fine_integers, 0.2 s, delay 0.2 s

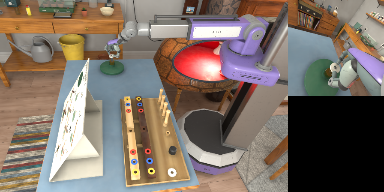R 827 181 95, 4 9 -100, 96 -28 2, 8, tips 17 27 105, 18 67 105, 7 32 73, -8 29 67, -17 31 59. Camera 427 1177 730, 13 -73 -67, -97 -24 8
82747,18073,9483,-24793,-18513,-1376,797,1725,2687,10459,1809,6728,10501,654,3240,7270,-772,2880,6651,-1659,3070,5865

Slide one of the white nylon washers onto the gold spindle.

82759,18028,8330,-24792,-18515,-1365,0,1727,3092,10296,1887,6228,10264,650,3244,7329,-797,2887,6473,-1579,3077,5961
